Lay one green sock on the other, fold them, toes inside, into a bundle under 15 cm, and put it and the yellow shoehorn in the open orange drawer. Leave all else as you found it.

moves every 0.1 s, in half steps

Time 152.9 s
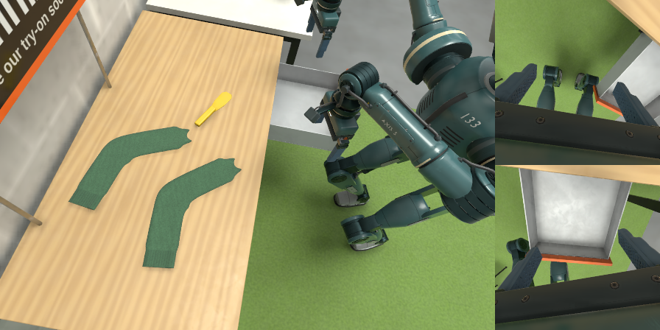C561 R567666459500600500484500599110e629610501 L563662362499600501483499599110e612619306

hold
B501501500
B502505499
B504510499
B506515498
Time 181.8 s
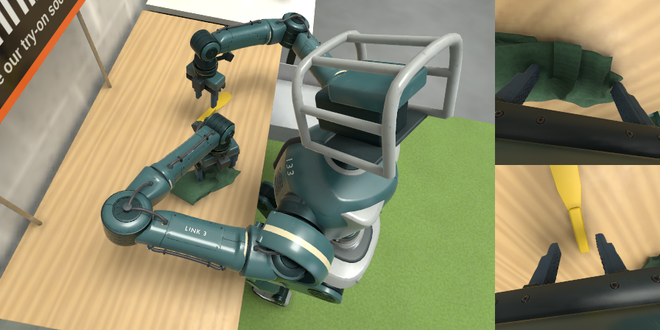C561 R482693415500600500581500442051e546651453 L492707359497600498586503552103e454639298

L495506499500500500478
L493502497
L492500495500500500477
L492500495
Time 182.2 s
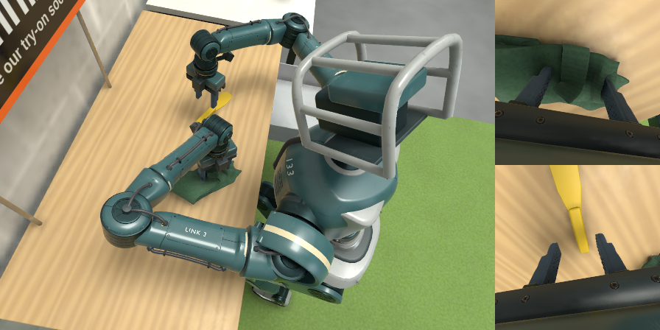C561 R482693415500600500581500442051e546651453 L490708358497600498586504552068e454639297

L493500497500500500477
L493500497
L493500497500500500478
L492500495
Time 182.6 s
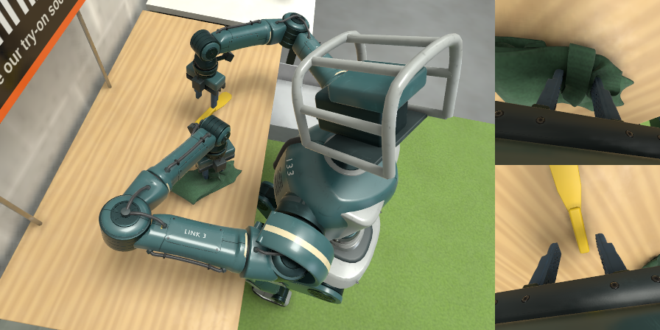C561 R482693415500600500581500442051e546651453 L489708358497600498586504552036e453639296

L494500494500500500478
L495500496
L493500497500500500481
L493500497
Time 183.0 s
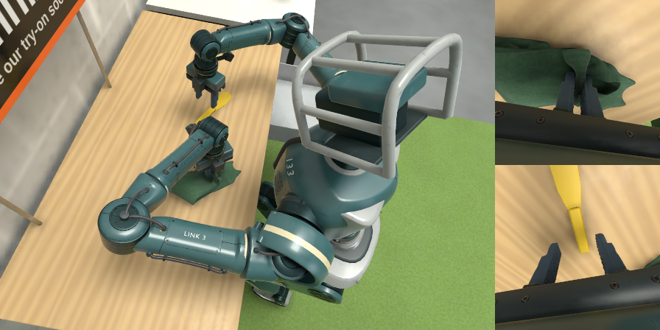C561 R482693415500600500581500442051e546651453 L488708357497600498586504551007e453640294

L492500495500500500495
L492500495
L492498495
L493486497502500499500
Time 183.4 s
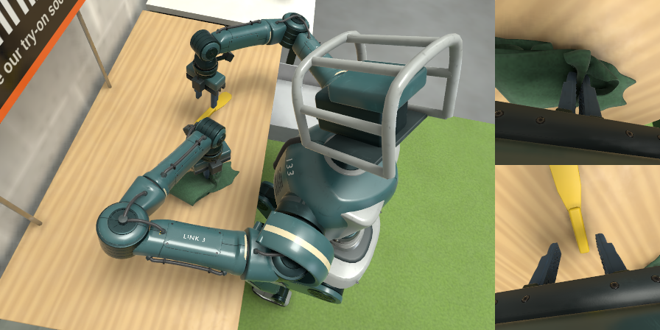C561 R482693415500600500581500442051e546651453 L486708356497600498586504551007e453640292

L491472496502500496500
L481456488502500496500
L472448480502500496500
L467450476
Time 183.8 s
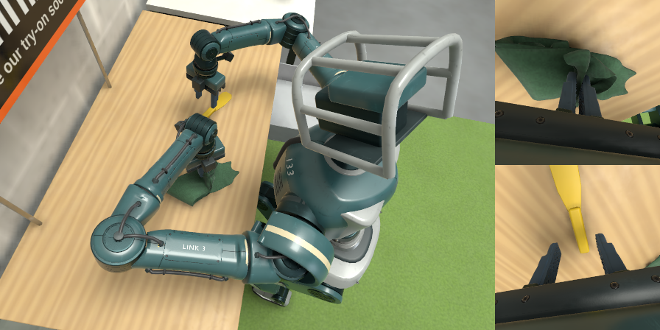C561 R482693415500600500581500442051e546651453 L482698353500600500586500551007e453637285

L470458476
L482478485
L492492495
hold
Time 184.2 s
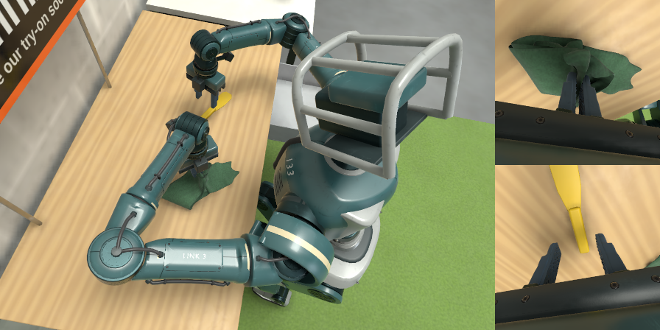C561 R482693415500600500581500442051e546651453 L478694350500600500586500551007e454635280

hold
hold
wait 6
R505500481500488500500e496492498 L486494492502488499500
R510500462500478500497 L472488484504476500500
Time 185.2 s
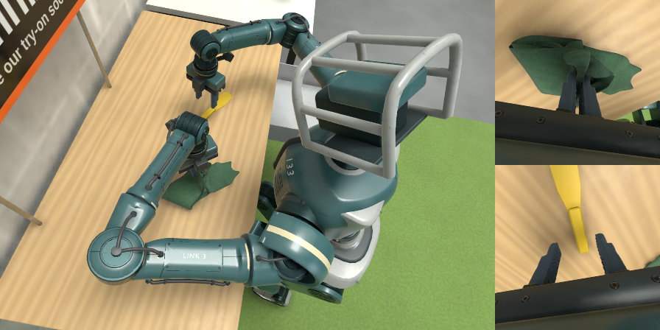C561 R482693414500600500583500444051e545651453 L478694350500600500584500554007e454635279

R514500445502468499500 L460484475508468498500
R515504440500464500500 L456482473510464497500
R518504436500462500500 L456482468510462497500e513500436
R518502436500462500497 L458486465508462498500
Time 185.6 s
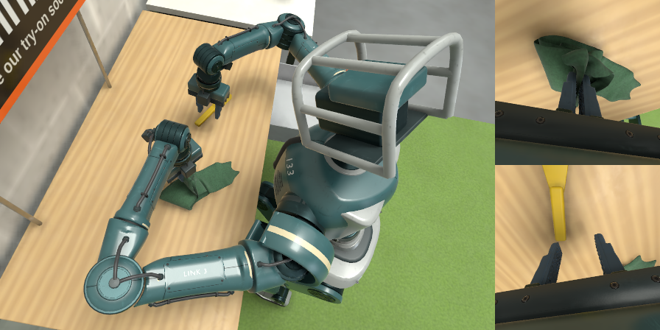C561 R485694402500600500594500466048e541651450 L469690344501600507568494573007e455636267

R518500436500462500500 L464492459510462497500
R516502437499462498500 L468496454511462496500
R516502437499462498500 L476502447511464496500
R516502437500462500496 L480508440510464494500
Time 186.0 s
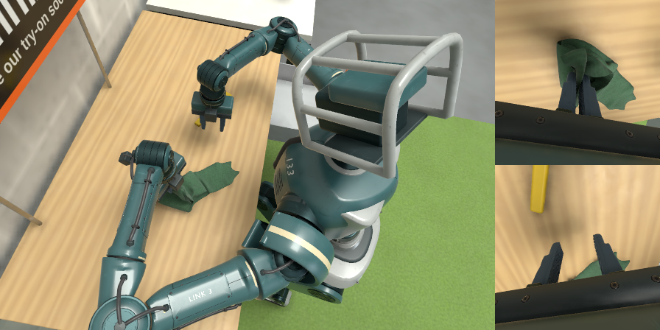C561 R489694388500600500600500494045e535651446 L462689335501599515546486588007e460639252

R518502436500464500500 L487516431512464493500
R518502436500464500500 L493524425514464492500
R516500437500462500500 L496532423513464490500
R516500437498462501496 L497538425511468491500
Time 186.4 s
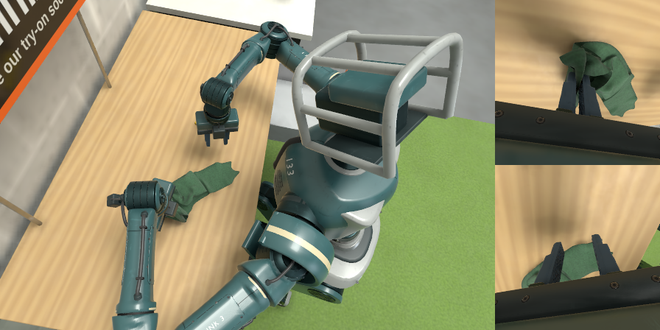C561 R492694375500600501598500521041e528651440 L460694320502597525521475595007e472647232

R516502437498462501500 L496540439508474493500
R517502439500464500500 L498536457504482495500
R515502447500468500500 L498522478502490496500
R513502455500474500500
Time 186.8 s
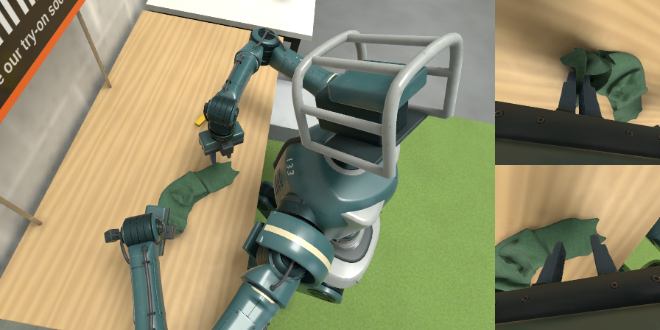C561 R495695363500600501589500545037e521651432 L460701310502596529507471595007e482652223

R508502474499484498500
R501500490
hold
hold
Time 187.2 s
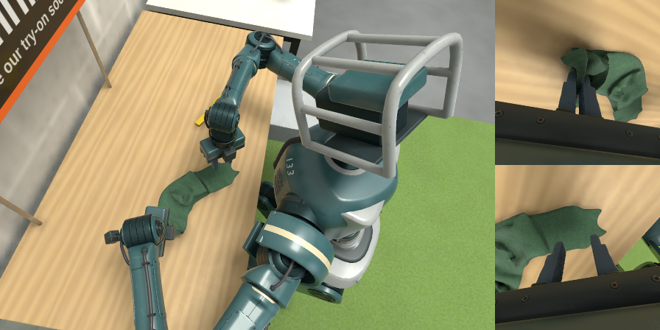C561 R496695359501600500586499551037e519651429 L460701310502596529506471595007e482652223

hold
R501506502
R503522501
R503540501
R504554502499500503500
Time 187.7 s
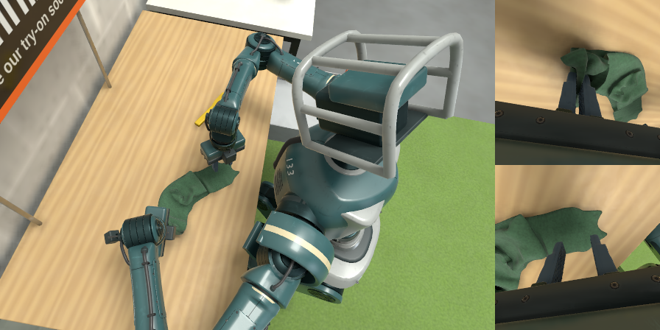C561 R496699359501600500586499551037e520654430 L460701310502596529506471595007e482652223

R504558502
R504554502
R503542501
R503526501
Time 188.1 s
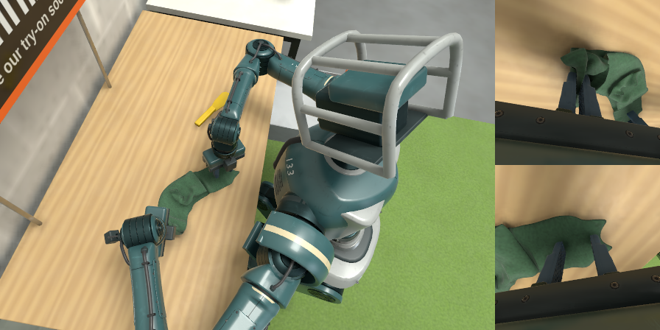C561 R497710360500600500586500551037e521660431 L460701310502596529506471595007e482652223

R500512500
R500510500
R501508502
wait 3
R500508500
R496506498500500500490
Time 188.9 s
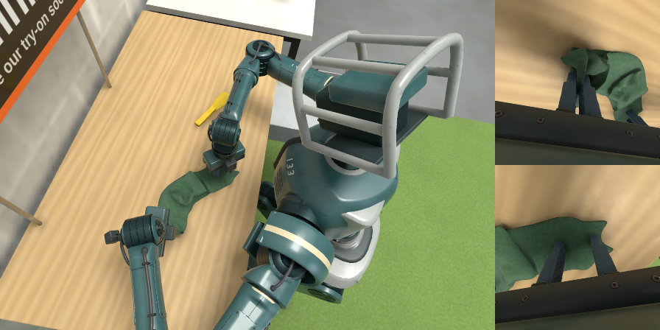C561 R497710360499600500586501551037e521660431 L460701310502596529506471595007e482652223

R493506497500500500490
R492504495500500500490
R492504495500500500490
R490504494500500500490 L500500500
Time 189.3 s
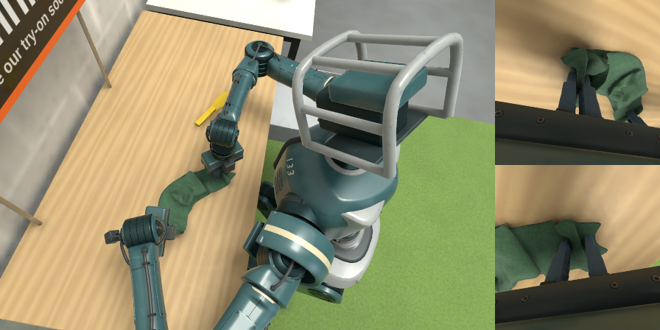C561 R496710359499600500586500551018e520660430 L460701310502596529506471595007e482652223

R490504494500500500491
R492504495500500500492
R493506497
R493504497500500500495
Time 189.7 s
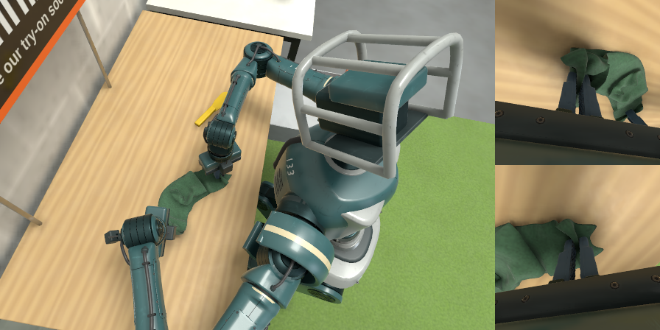C561 R494711358499600500586500551008e519660429 L460701310502596529506471595007e482652223

hold
hold
hold
R489478493
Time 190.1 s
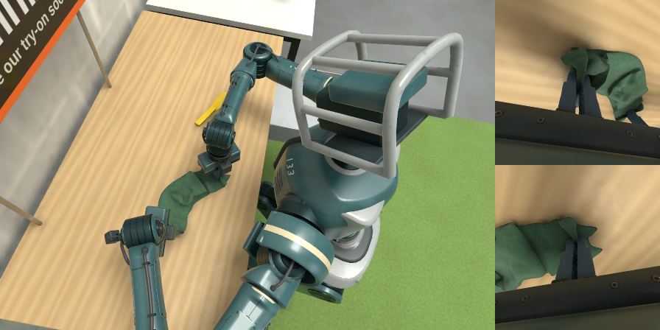C561 R494710358499600500586501551004e519660428 L460701310502596529506471595007e482652223

R476458484499500498500
R458446469
R443450459
R433470454
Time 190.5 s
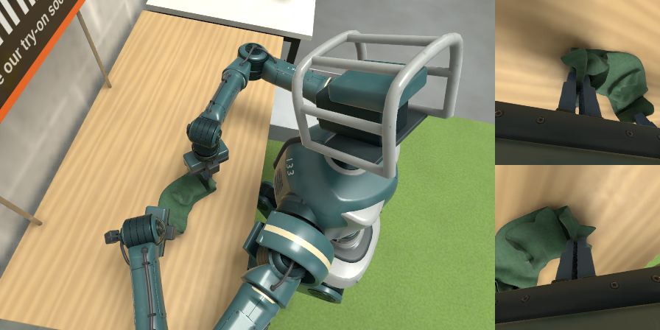C561 R484700351500600500586500551004e514655421 L460701310502596529506471595007e482652223

R432494452
R438518458
R448532463
R465536477
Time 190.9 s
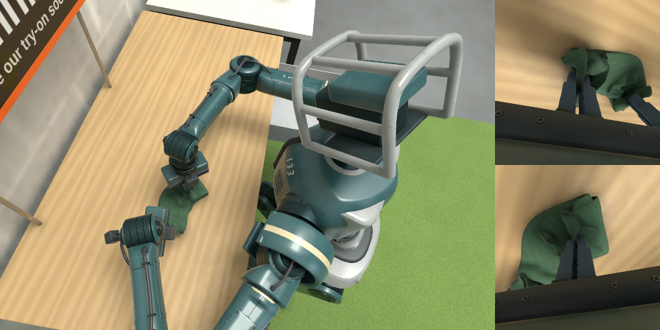C561 R472704342501600500586500551004e509655409 L460701310502596529506471595007e482652223

R480532486500500500510
R491520496500500500506
R497506499500498500512
R500496500
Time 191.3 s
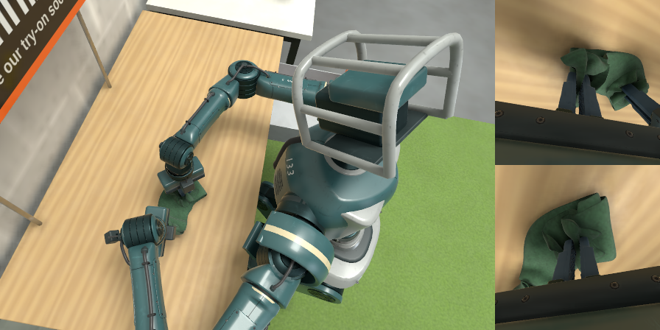C561 R470707342501600500586499552009e508657406 L460701310502596529506471595007e482652223

R503488501498500501522
R505464504
R512440512500500500517
R523432531e511462533
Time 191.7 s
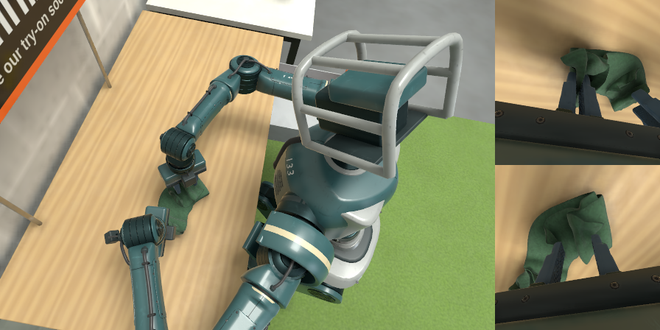C561 R472698343501600500585500552044e509654407 L460701310502596529506471595007e482652223

R534440550500500500512e519464552 Le500500500
R535456556
R531476549
R520486530502500499500
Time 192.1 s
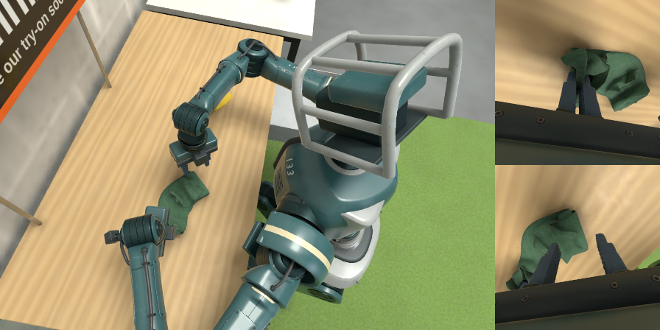C561 R479690353500600499586500552052e513649418 L460701310502596529506471595007e482652223

hold
hold
hold
hold
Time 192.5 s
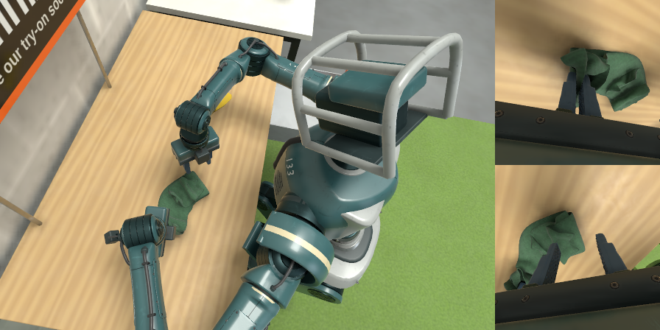C561 R479690354500600500586500552052e514649419 L460701310502596529506471595007e482652223

R501500521500512500500
R502502543500524500500 L499498503
R503502559500532500500 L501484521495508503500
R502504566500536500500 L502468538491520505500
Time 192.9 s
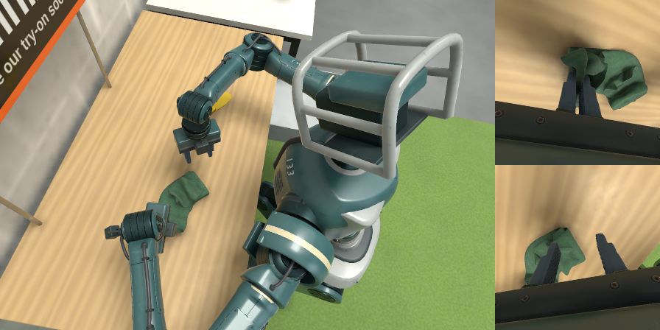C561 R480690361500600500592500539052e517649425 L460700311502596528509472596007e480651224

R502504571500538500500 L502462555489528509500
R502504571500538500500 L500462563487532510500
R503502568500538500500 L501468569486534508500
R503502568502538499500 L505474571488534507500
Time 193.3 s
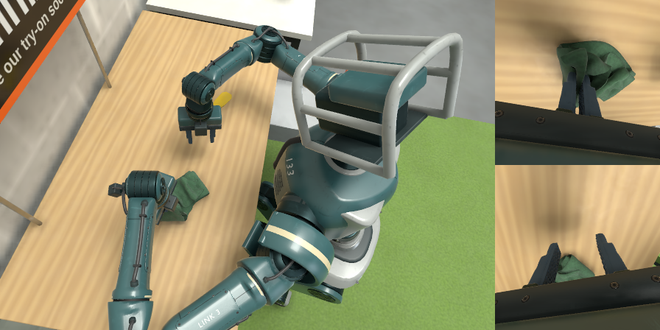C561 R480691377500600500600500509052e524651435 L460691326502598518534483592007e466644239

R504502570502536499500 L509480569488534507500
R504502570500536500500 L514484566490534506500
R502502571500538500500 L525494562489536504500e468472584
R501504569500538500500 L535504556489536504500
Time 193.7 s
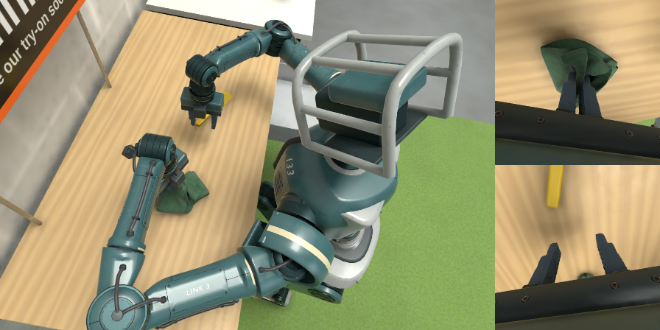C561 R481691392500600500598500482052e532652444 L464689339501600509557492582007e457639258

R503504568500538500500e540496532 L547512549490536503500
R503502568500538500500 L558520542492536502500
R503502568500538500500 L566530537492536502500
R503502568500538500500 L568540536492534502500
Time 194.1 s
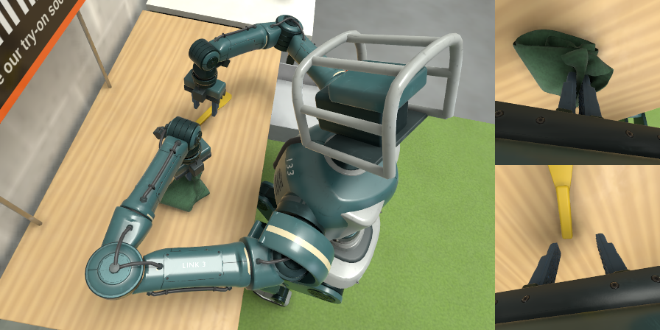C561 R482692406500600500590500456052e540651450 L477694348500600502576499565006e454637274

R502502562502532499500 L560550530496528500500
R502502550502526499500 L549558524497522499500
R500502528500516500500 L537554515499516498500
L528544511500512500504
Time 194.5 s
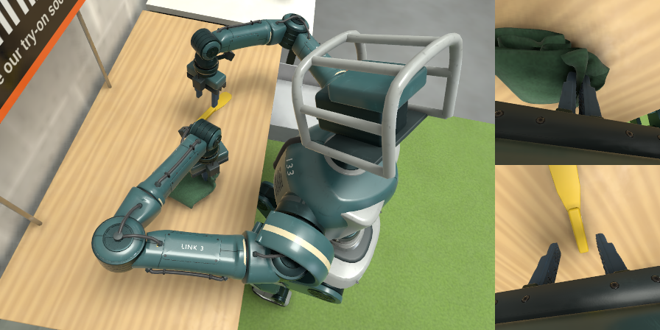C561 R482692415500600500581500442052e546652453 L486705353500600499585500553006e452641286

R500500500 L515526505e499504514
L508510505500502500514
L508502505
L512502509
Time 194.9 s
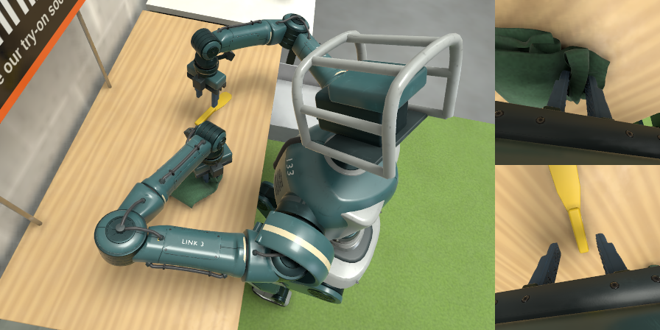C561 R482692415500600500581500442052e546652453 L488708354500600499586501551025e452642289

L529502518
L544502527
L553502531
L552498532502500499507
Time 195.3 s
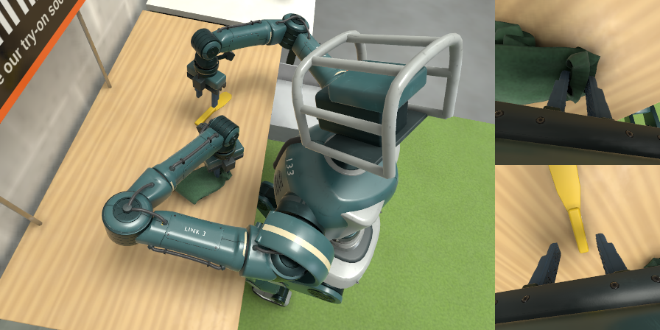C561 R482692415500600500581500442052e546652453 L497708360500600499586501551025e453642299

L547486528
L536470521500500500519
L511450507
L490438494500498500519
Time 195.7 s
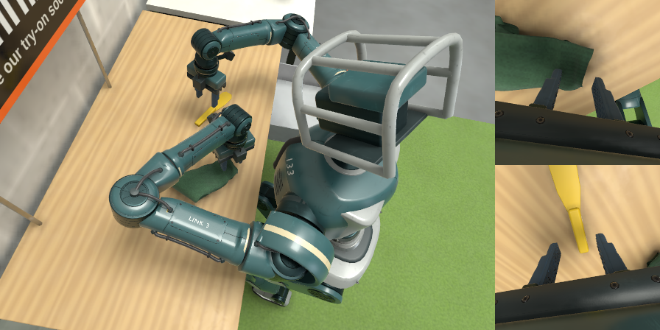C561 R482692415500600500581500442052e546652453 L503702363500600499586501551045e456639306

L472442480502494499500
L462454471500492500520
L451470464500490500500
L442480458500488500519e494492427
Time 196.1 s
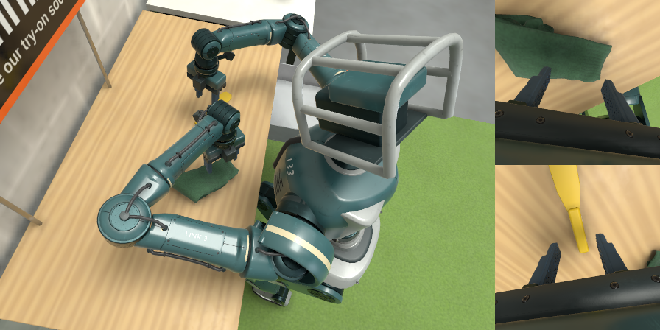C561 R482692415500600500581500442052e546652453 L494692356500600500582500557078e454635295

L439484452500486500500
L439484452498486501519
L438486455498486501500
L438486455500486500515
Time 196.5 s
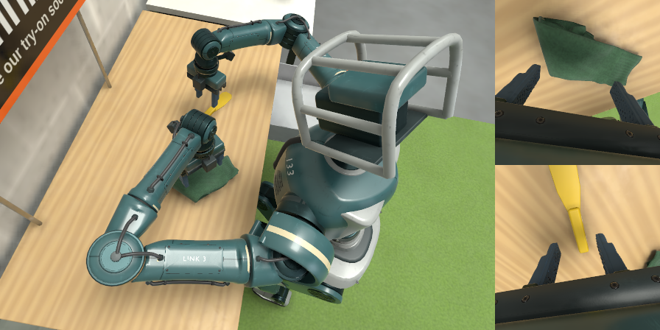C561 R482692415500600500581500442052e546652453 L481688347500600500576500565105e454635279

L448488459500488500500
L457490467498490501500
L475494482498494501500
hold
